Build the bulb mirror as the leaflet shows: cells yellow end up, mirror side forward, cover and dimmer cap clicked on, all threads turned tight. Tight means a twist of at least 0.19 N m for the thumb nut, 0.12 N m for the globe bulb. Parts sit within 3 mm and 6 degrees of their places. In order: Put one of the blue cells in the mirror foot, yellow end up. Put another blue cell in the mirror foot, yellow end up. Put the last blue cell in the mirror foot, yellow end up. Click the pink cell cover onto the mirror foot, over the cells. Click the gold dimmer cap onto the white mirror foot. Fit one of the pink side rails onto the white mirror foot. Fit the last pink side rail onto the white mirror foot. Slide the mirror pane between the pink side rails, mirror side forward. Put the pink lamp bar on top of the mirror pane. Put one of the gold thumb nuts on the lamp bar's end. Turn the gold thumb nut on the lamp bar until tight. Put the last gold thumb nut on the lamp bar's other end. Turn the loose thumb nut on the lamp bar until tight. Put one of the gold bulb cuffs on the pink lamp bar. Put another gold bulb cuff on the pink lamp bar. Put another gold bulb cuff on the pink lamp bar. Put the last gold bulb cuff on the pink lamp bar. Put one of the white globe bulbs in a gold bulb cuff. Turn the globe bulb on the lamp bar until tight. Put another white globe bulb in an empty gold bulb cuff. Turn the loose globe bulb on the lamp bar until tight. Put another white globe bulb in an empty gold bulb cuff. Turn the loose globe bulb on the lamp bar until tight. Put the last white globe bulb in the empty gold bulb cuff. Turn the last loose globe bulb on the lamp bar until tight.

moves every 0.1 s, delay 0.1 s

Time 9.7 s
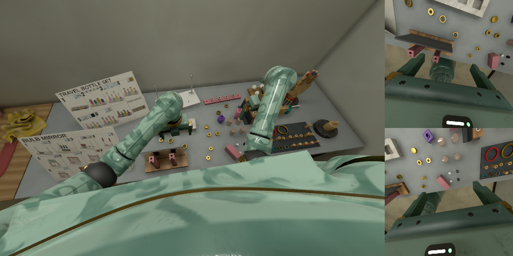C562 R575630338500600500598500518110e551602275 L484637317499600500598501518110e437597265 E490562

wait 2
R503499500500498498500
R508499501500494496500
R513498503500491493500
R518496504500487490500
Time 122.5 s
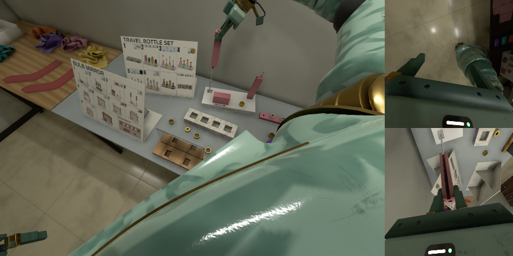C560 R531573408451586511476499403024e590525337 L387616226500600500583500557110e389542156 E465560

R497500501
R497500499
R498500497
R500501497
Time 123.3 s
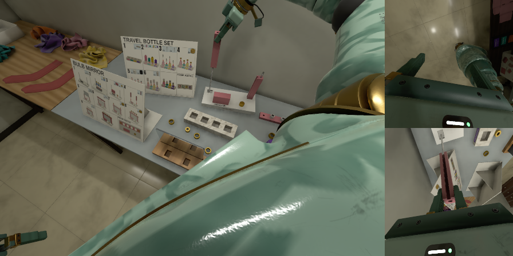C560 R530575408451586512476500403024e590526337 L387616226500600500583500556110e389542156 E465560

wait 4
R501499499
hold
hold
R501500499
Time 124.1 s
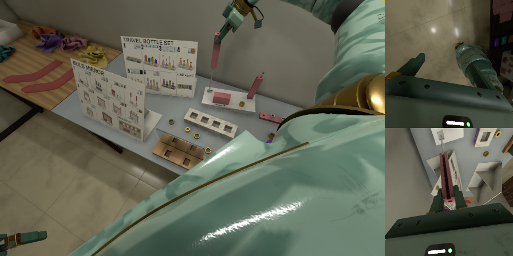C560 R531576408451586511476499403024e590526337 L387616226500600500583500557110e389542156 E465560

R501508499
R501519499
R500529499
R500534499
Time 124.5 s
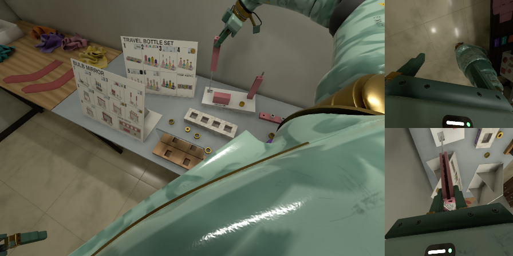C560 R531582408450586512476499403024e590527337 L387616226500600500583500556110e389542156 E465560

R501537498
R501537498
R501537498
R501538499
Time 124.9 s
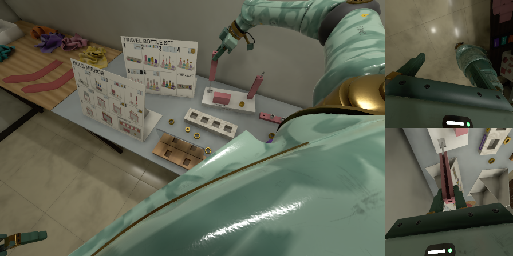C560 R531598408450586512476500403024e589533338 L387616226500600500583500556110e389542156 E465560

R501537499
R501536499
R501528499500500500500
R500519499
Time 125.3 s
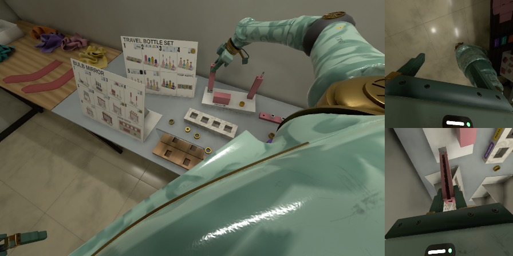C560 R531614408450586512476500403024e585540339 L387616226500600500583500556110e389542155 E465560

R500512499
R500509499
R500505499
hold
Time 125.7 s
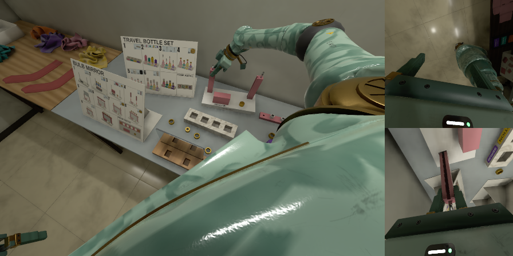C560 R530619408450586512476500403024e582543340 L387616226500600500583500556110e389542156 E465560

hold
hold
R501502500500499499500
R501501500500499498500
R501501500499500499500
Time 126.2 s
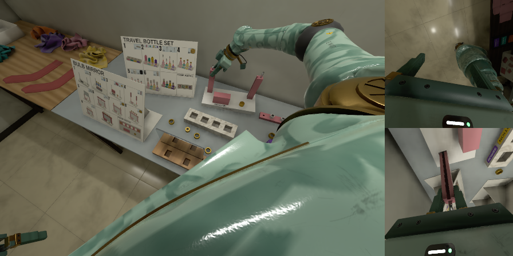C560 R530619408450586512476500403024e582543340 L387616226500600500583500557110e389542156 E465560

R500501500498500502500
R500502499498500501500
R500502499498500499500
R500502499500500499500
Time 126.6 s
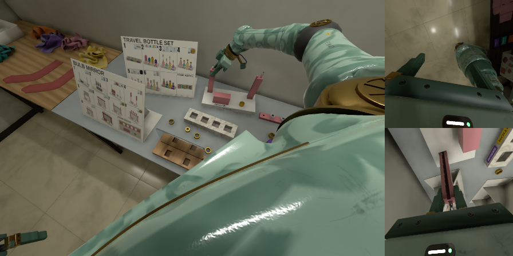C560 R530619409450586511476499403024e582544340 L387616226500600500583500556110e389542156 E465560

R500502499502500501500
R501502500502500500500
R501503500500500498500
R501503500499500499500
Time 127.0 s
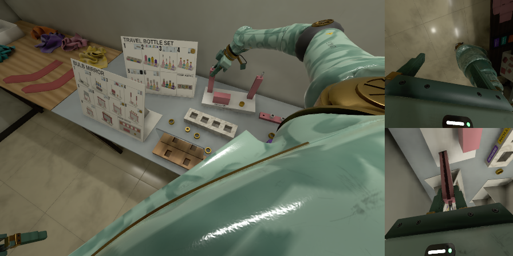C560 R530619408450586512476500403024e582544340 L387616226500600500583500556110e389542156 E465560

R500503500498499502500
R500505499
R500507499499500500500
R500510499500500499500
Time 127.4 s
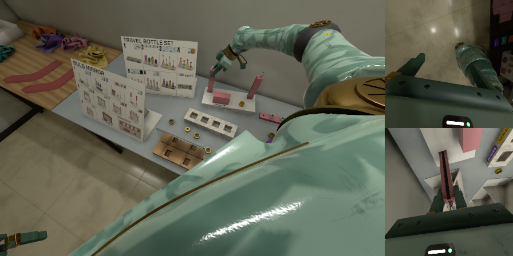C560 R530619409449585511477499403024e582544341 L387616226500600500583500557110e389542156 E465560

R500501501499500500500
R500500500
hold
hold
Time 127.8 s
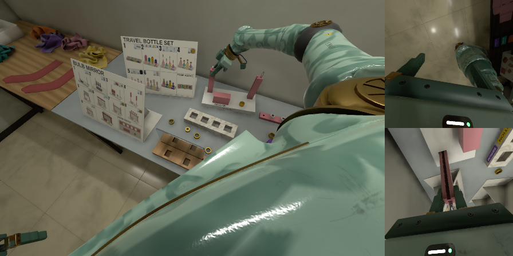C560 R530619408449585511477499403024e582544340 L387616226500600500583500556110e389542156 E465560

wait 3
R500500499
R500500499502500499500
R500500499501500500500
R500500499499500503500
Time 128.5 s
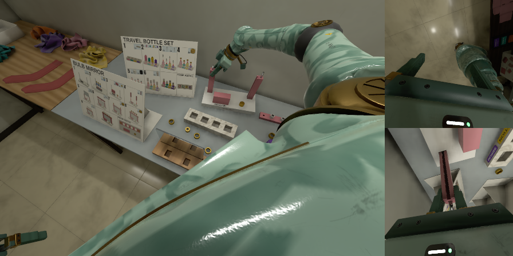C560 R530619408450586512476500403024e582544340 L387616226500600500583500556110e389542156 E465560

R500500499499500502500
R500500499499500499500
R500500499500500499500
R500499499502500501500
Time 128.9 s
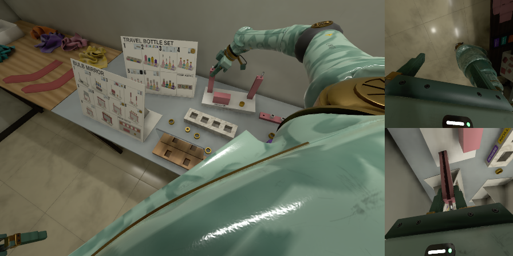C560 R530619408449585512476499403024e582544340 L387616226500600500583500556110e389542156 E465560

R500499500502500501500
R501500500501500499500
R500500500500500499500
R500500499499500501500
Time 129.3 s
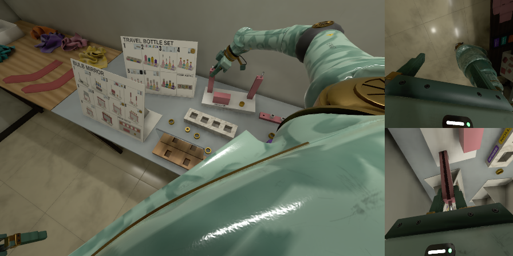C560 R530619408449585513476500403024e583544339 L387616226500600500583500557110e389542156 E465560

R500501499499500502500
R500503499
R500505499500500500500
R500505499
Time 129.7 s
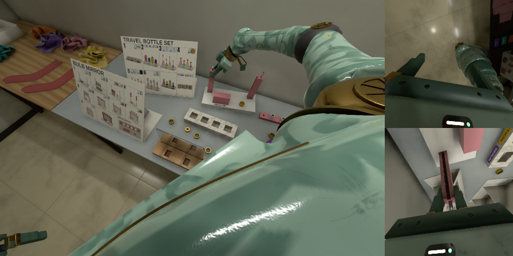C560 R530620408448585512477500403024e582545340 L387616226500600500583500556110e389542156 E465560

R500503499500500499500
hold
hold
R501503499
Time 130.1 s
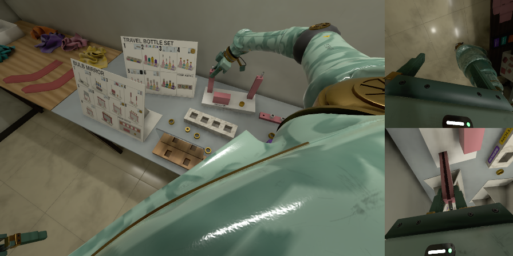C560 R530621408449585512476500403024e582545340 L387616226500600500583500557110e389542156 E465560

R500500500500500500500
hold
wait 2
R500500500500500500514
hold
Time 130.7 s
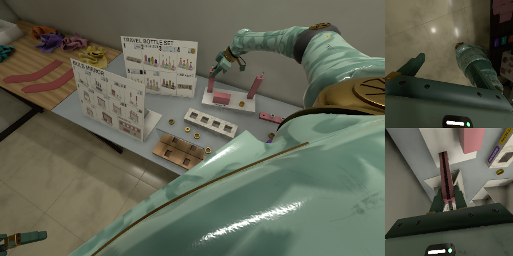C560 R530621408449585512476500403024e582545340 L387616226500600500583500556110e389542156 E465560

hold
hold
R500498499
R501492499
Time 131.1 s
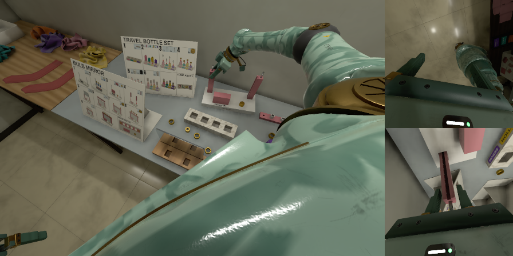C560 R530621408449585512476500403038e582545340 L387616226500600500583500557110e389542156 E465560

R501485499
R501475500
R500468499501498500500
R496468491506487496500
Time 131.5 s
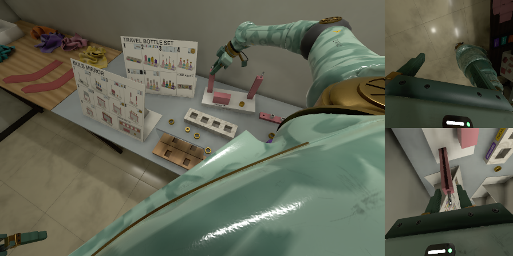C560 R530613408449585513477500403038e585542339 L387616226500600500583500557110e389542156 E465560

R492475481512474492500
R487488469515468490500
R483499458515466489500
R481504453514465490500
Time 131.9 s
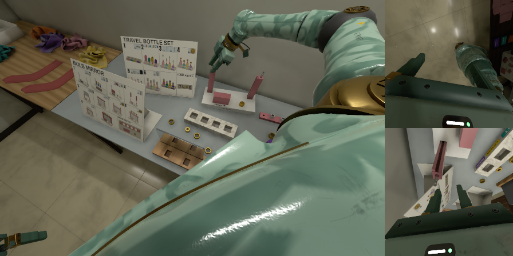C560 R526605398456589510515519403038e591536337 L387616226500600500583500557110e389542156 E465560

R480506453513464490500
R480507453512464490500e502496499
R480506453511464491500
R481505453510464491500
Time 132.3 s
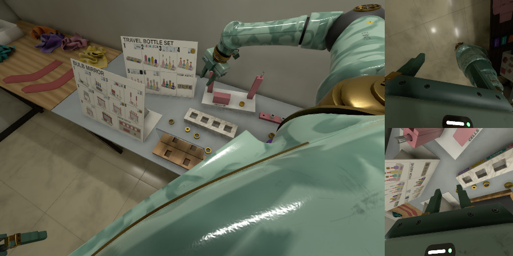C560 R517607378465593508565530430038e594535335 L387616226500600500583500556110e389542156 E465560

R481506452509463491500
R481506453508463491500
R482506454508463491500
R482506454507463491500
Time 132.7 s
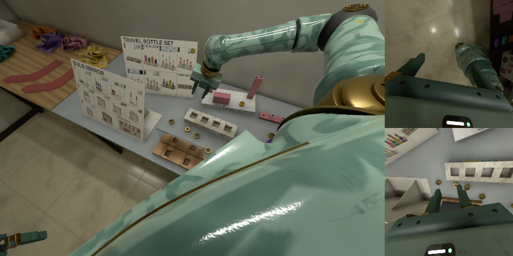C560 R509610359475597506595525480038e590536337 L387616226500600500583500556110e389542156 E465560

R481506453505463492500
R481505453504463492500e468501513
R482505454504463492500e463500513
R482505455503463493500
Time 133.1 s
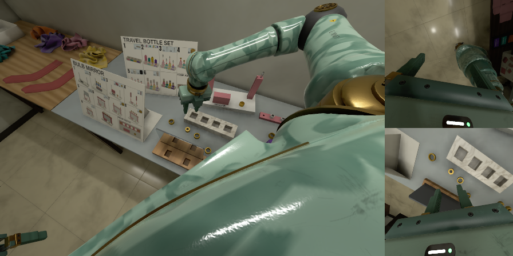C560 R500612338486599503592512536038e579537342 L387616226500600500583500557110e389542156 E465560

R482505454501462493500
R484505456501464493500
R485504461500468494500
R489503471500476495500
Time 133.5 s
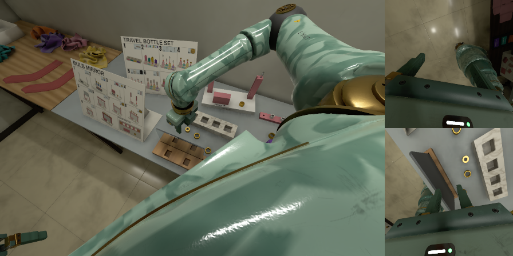C560 R493615320496600501560502580038e560539346 L387616226500600500583500557110e389542156 E465560

R492502481500484497500
R496501490499492499500
hold
R501500499500500500500
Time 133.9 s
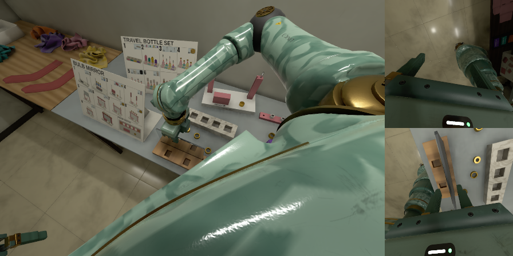C560 R489616312500600500542500591038e549540347 L387616226500600500583500556110e389542156 E465560

hold
R500499500
hold
hold
hold
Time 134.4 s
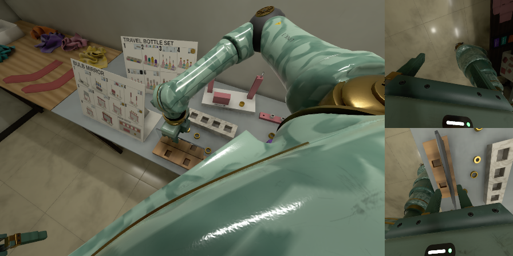C560 R489616312500600500543500590038e549540347 L387616226500600500583500556110e389542156 E465560

R500508501500500500490
R499516501
R499520501
R500519500
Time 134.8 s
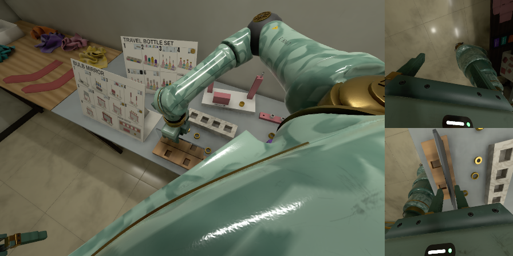C560 R489620313500600500542500591028e549542346 L387616226500600500583500556110e389542156 E465560

R501517500
R501514500
R500507500
hold
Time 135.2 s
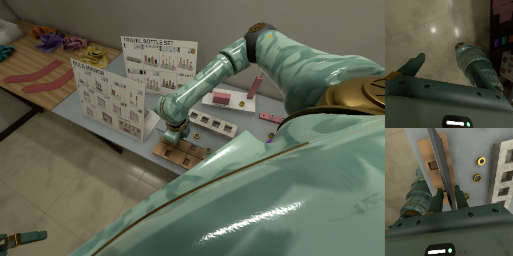C560 R489627313500600500543500590028e548547345 L387616226500600500583500556110e389542156 E465560

hold
R500500500500500500472
hold
hold
hold
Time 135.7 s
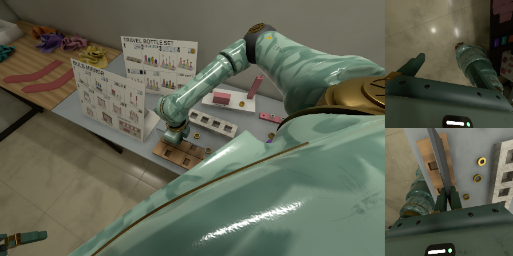C560 R489628313500600500543500590006e548548345 L387616226500600500583500557110e389542156 E465560

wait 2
R500498499
R500490499
R500481500
R502472502
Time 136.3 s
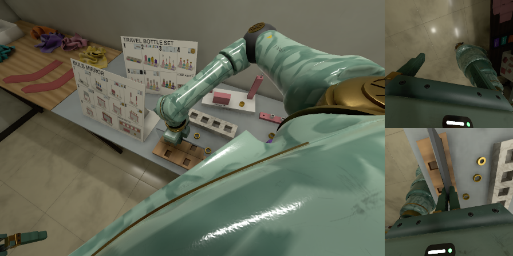C560 R489626313500600500543500590006e548547345 L387616226500600500583500556110e389542156 E465560

R506465506
R518468518500499500500
R530476529500498500500
R537479534500497500500
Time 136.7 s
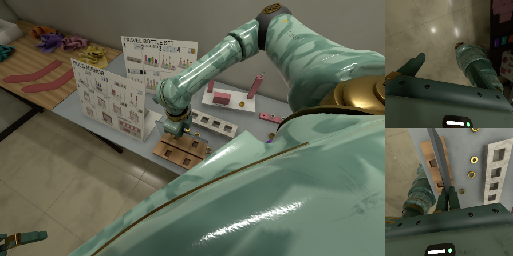C560 R493613316500600500542500591006e555538347 L387616226500600500583500556110e389542156 E465560

R537480535
R536480536501498500500
R536480536501497500500
R537480536
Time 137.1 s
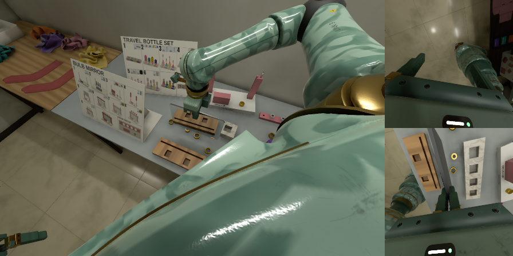C560 R509605331500600500538500592006e578532343 L387616226500600500583500557110e389542156 E465560

R537479536500498499500
R537480536500497499500
R537480537501497500500
R537480536501498500500
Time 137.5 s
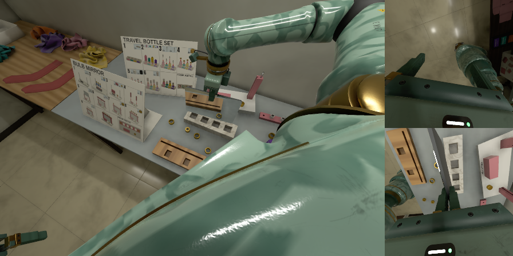C560 R525596346500600499534501594006e595529334 L387616226500600500583500557110e389542156 E465560

R537480536501498500500
R537480538501498499500
R536481539501497499500
R533484542
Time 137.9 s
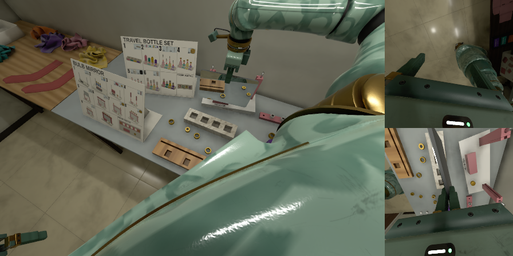C560 R541588362500600500530500595006e604529327 L387616226500600500583500556110e389542156 E465560

R530487545501498500500
R526491548501497499500
R522494549501498499500
R518497548501498499500
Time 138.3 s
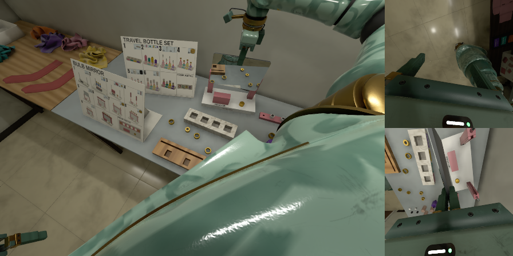C560 R554582380500600499526501597006e603528328 L387616226500600500583500556110e389542156 E465560

R515498544e478494517
R511499532501499499500
R508497521
R504498510501499500500
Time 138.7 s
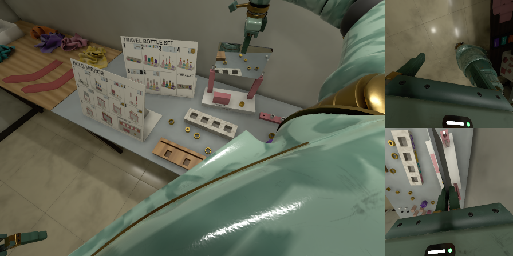C560 R560582398500600499524501597006e594527334 L387616226500600500583500556110e389542155 E465560

hold
hold
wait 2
R500499500
R500501500
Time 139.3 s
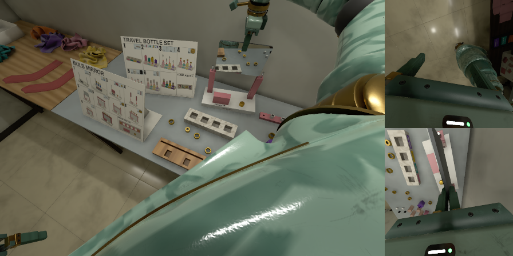C560 R561582401500600500523500597006e593527336 L387616226500600500583500557110e389542155 E465560

R500502500
R501503500
R501504499
R500504499
